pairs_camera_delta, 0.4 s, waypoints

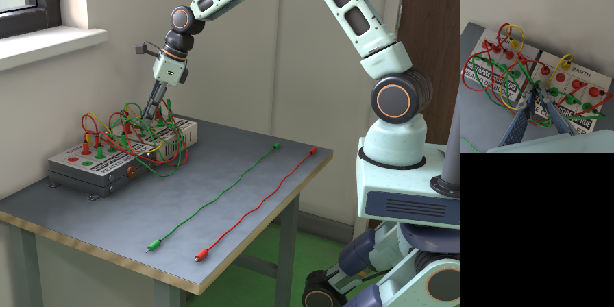R -219 -88 1508, -41 86 31, -18 -41 89, 10. Base. Camera 640, 3 -91 -40

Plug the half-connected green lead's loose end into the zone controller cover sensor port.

position x=-18 y=-4 z=+12 rotation rx=+0.0 ry=-0.1 rz=-0.2 grip=-10
